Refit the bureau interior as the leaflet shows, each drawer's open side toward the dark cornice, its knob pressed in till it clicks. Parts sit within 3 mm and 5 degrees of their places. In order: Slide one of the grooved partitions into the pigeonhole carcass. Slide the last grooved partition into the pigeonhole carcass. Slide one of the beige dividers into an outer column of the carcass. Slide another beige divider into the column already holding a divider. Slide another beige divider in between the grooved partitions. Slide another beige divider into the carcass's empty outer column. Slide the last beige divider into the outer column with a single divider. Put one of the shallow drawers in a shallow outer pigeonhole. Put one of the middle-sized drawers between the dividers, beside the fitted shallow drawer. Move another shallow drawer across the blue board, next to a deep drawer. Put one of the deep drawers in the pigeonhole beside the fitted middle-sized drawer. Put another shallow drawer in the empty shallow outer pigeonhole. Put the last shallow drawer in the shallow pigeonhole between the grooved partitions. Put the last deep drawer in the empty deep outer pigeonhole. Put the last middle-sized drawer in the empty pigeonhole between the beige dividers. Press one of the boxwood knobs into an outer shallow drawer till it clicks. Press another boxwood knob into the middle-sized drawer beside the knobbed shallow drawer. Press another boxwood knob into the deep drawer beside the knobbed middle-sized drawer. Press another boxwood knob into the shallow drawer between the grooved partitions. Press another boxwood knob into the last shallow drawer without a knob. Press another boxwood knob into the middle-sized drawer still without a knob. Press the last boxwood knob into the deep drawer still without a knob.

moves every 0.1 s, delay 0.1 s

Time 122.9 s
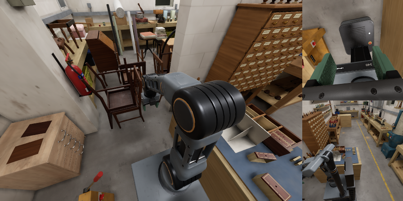C546 R492621360500600501592500540070e523536288 E477546

E351520
E348520
E355519
E372517
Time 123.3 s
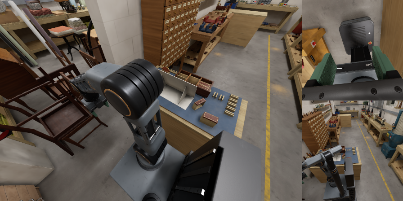C551 R420619332499600500551500586070e487535292 E440551

E398513
E432509
hold
hold
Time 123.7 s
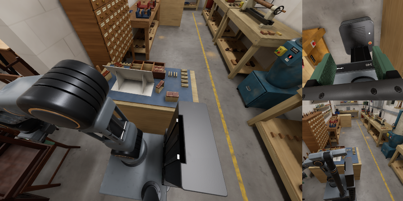C554 R387619289499600500509500600070e465534282 E415554

hold
hold
hold
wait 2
R502490510500503500500
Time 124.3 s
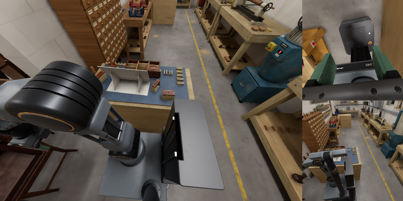C554 R386619287499600500508500600070e464534282 E414554

R504482523500507500500
R508484537500512500500
R509492547500515500500
R510497552500517500500
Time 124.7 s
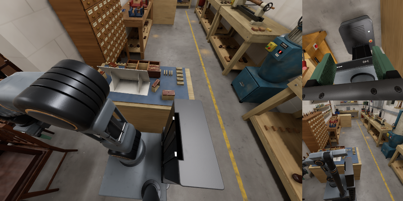C554 R388613299499600500521500598070e467534282 E414554

R511500553501517500500
R512501553501517499500
R514502552501517499500
R520503550500518500500
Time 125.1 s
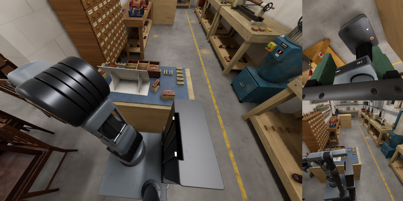C554 R393613322499600500545500589070e465534285 E414554

R526504547500518500500
R533504542501518500500
R537506538501517500500
R541507535501517500500
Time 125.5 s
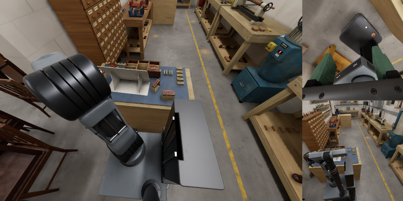C554 R406614342499600500567501574070e465535288 E414554

R543507533501517499500
R544507531501517499500
R545506529501517499500
R547506525500517499500
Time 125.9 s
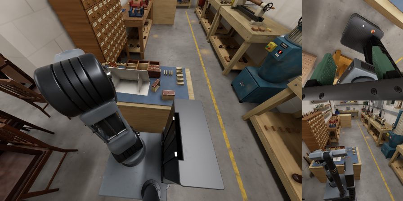C554 R424617356499600500583501555070e468534290 E414554

R549505521500517500500
R551503516501518500500
R553502512501518499500
R554501509500518499500
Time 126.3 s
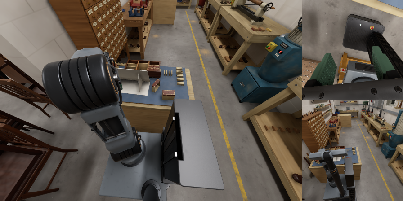C554 R449619365499600501596501528070e471534290 E414554

R554501507500518499500
R554500505500517499500
R552500505500517499500
R544500505500514499500
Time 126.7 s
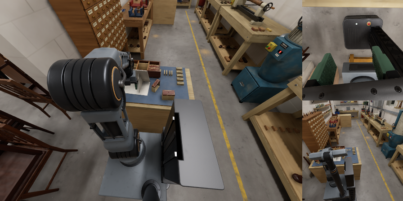C554 R472619368499600501600501503070e474534290 E414554

R533501503500511499500
R518500502
hold
hold
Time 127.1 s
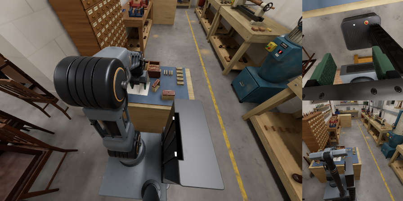C554 R481619369500600501600500493070e475534291 E414554

hold
R489495504501506501485
R477491510501513502500
R464498516501519502500
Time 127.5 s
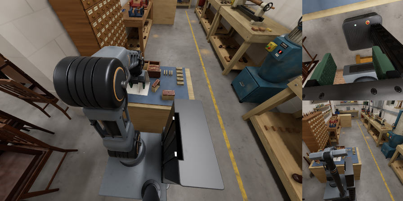C554 R478617370499600502599501487069e474534291 E414554

R457510521501523503500
R453516523501525504500
R453518522501526505500
R453518521501525505500
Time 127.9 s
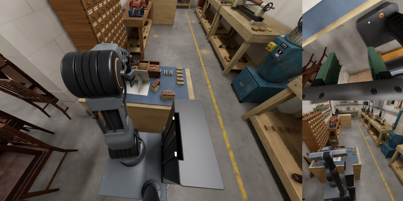C554 R460622379495600504588506454055e472536299 E414554

R453519522501525505500
R453519522500525505500
R454519522500525505500
R454519522500525506500
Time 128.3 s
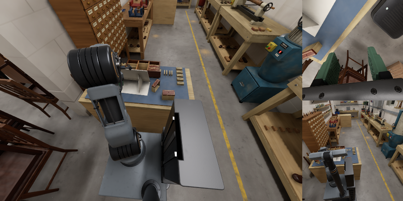C554 R439630388490599507564511424055e466540311 E414554

R454519522499525506500
R453519522499525506500
R453518522499525506500
R454518522499525506500
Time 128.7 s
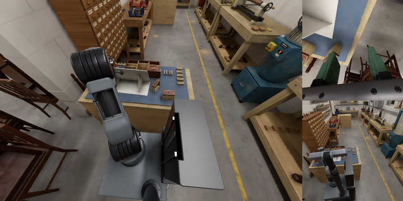C554 R419638398485598509531514406055e457548322 E414554

R454519522498525506500
R453519522498524507500
R453519522498524507500
R454519522497524507500
